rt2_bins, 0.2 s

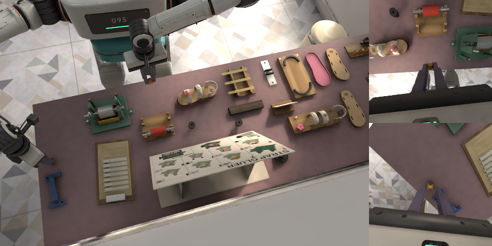R 511 -330 65, 1 0 -100, 71 70 1, 32. L 287 70 127, 0 1 -100, 18 -98 0, 18. Base. Camera 776 85 999, -32 9 -94, 16 99 4

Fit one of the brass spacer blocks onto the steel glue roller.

0 128 128 128 128 128 128 191 149 89 144 128 128 122 232 128 128 128
